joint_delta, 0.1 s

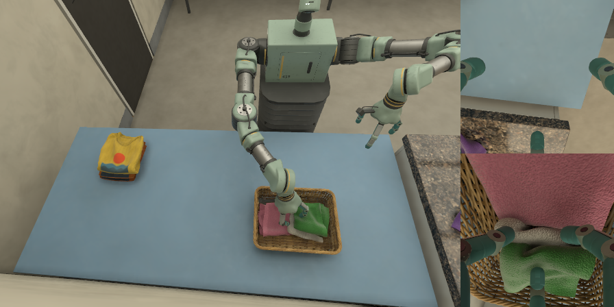R joints 91 5 -93 40 -106 84 40, 705 -28 875, 20 25 -95, -86 51 -4, 56, tips 0 -36 147, 31 18 146, -31 18 146. L joints 134 51 -114 115 -99 106 -120, 424 260 1044, 7 0 -100, -82 -57 -6, 120, tips 0 68 146, 59 -34 146, -59 -34 146. Torso joints 279. Base. Camera 980 -180 1835, -49 -10 -87, -7 100 -7

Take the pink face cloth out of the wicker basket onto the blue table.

R527499490529490518526499t500500500i500500500m500500500 L500500500500500500500501t500500501i500500501m500500501 B500500500
